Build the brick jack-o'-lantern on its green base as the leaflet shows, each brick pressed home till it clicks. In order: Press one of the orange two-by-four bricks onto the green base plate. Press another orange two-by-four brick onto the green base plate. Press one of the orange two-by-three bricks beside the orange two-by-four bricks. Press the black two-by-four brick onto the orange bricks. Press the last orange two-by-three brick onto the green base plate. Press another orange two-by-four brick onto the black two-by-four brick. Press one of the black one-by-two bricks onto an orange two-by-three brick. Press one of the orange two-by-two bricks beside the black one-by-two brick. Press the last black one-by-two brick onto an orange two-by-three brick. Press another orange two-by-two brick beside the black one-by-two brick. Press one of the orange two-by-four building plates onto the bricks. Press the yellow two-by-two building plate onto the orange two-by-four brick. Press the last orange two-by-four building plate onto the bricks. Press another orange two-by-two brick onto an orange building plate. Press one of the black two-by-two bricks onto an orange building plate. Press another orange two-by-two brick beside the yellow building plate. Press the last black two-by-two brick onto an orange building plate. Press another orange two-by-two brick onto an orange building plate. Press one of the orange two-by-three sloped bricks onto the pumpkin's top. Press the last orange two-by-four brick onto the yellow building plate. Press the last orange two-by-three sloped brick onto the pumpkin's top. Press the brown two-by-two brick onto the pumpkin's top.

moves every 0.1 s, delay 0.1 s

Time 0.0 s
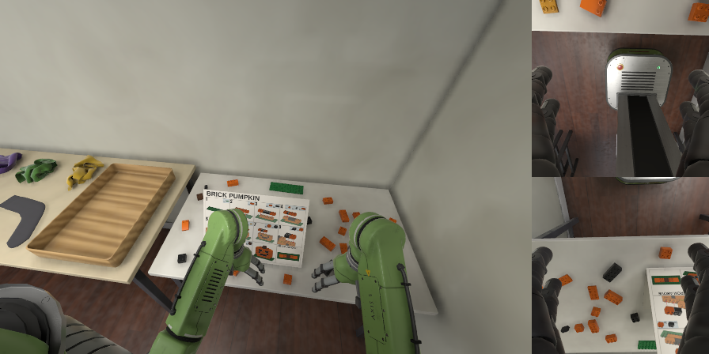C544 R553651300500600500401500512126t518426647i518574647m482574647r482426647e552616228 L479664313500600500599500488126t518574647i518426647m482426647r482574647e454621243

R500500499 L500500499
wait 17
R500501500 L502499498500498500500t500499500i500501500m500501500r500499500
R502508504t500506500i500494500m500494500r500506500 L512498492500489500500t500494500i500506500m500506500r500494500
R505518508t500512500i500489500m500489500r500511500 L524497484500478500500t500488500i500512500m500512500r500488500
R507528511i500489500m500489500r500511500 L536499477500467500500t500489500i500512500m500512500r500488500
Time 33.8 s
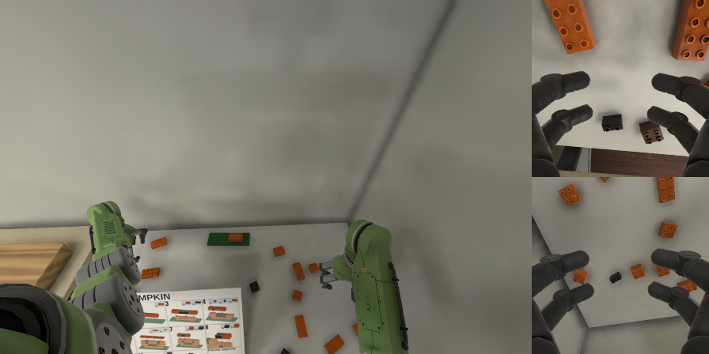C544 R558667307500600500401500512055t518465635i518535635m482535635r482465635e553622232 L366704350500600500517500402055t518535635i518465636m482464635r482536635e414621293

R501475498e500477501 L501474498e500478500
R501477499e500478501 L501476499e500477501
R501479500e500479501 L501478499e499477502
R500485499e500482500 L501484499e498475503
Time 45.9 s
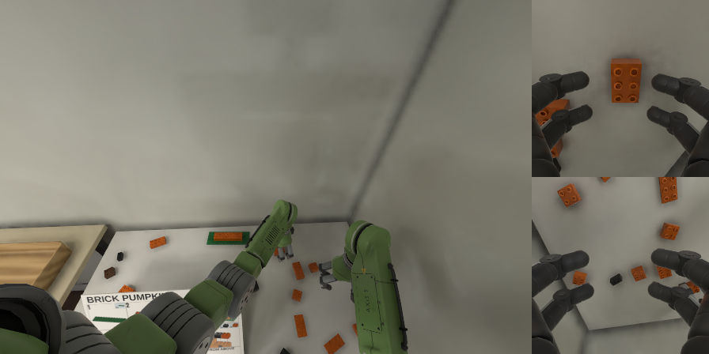C544 R557668307500600500401500512055t518465635i518535635m482535635r482465635e552623232 L515708357499600500469500595055t518535635i518464635m482464635r482535635e479630290

hold
hold
L498500500
hold
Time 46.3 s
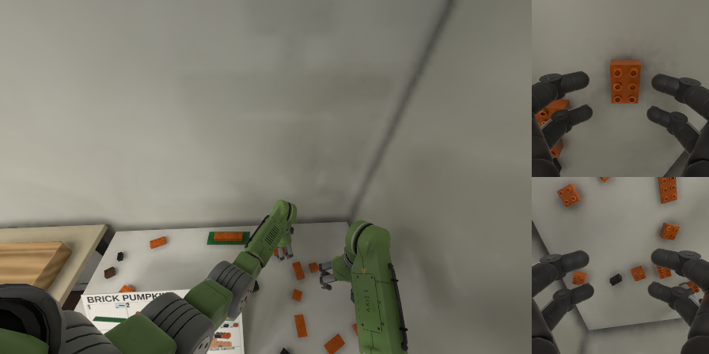C544 R558668307500600500401500512055t518465635i518535635m482535635r482465635e552623232 L515708357500600500469500595055t518535635i518464635m482464635r482535635e480631290

hold
hold
L497504501501499499500t500496495i500504495m500504495r500496495
L494508503501498499500t500496499i500507499m500507499r500493499
L495513502t500499499i500502498m500502498r500498498
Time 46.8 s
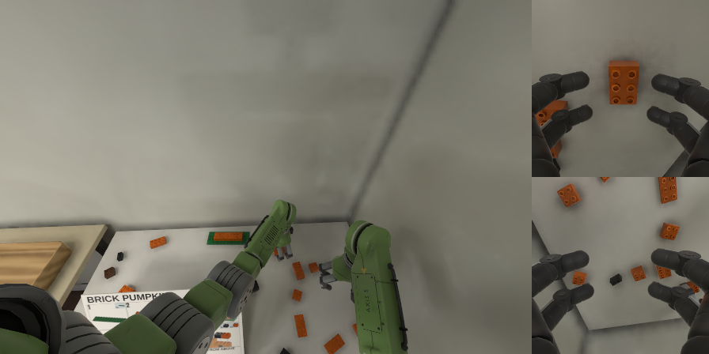C544 R558668307500600500401500512055t518465635i518535635m482535635r482465635e552623232 L515709357500600500468500595053t518534634i518465635m482465635r482535635e479631290

L498514500t500498500i500503499m500503499r500498499
L499512499t500494500i500510496m500510496r500490496
L500506499t500499498i500500498m500500498r500500498
Lt500497498i500505497m500505497r500495497
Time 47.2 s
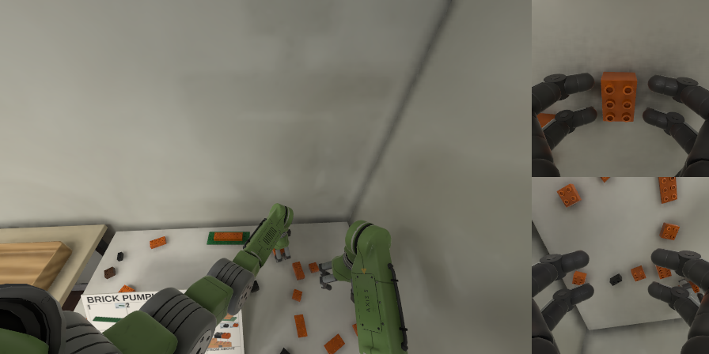C544 R558668307500600500401500512055t518465635i518535635m482535635r482465635e552623232 L513715358500600500467500594044t518530633i518471632m482471632r482529632e479630292

L500500499t500503498i500494500m500494500r500506500
hold
hold
hold
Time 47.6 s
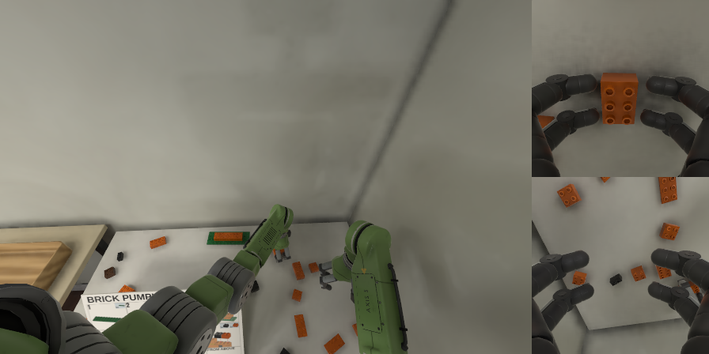C544 R558668307500600500401500512055t518465635i518535635m482535635r482465635e552623232 L514716358500600500467500594044t518530631i518471630m482471630r482529630e479630292

L500500499t500497500i500505500m500505500r500495500
Lt500492500i500511500m500511500r500489500
Lt500489500i500512500m500512500r500488500
Lt500489500i500511500m500511500r500489500
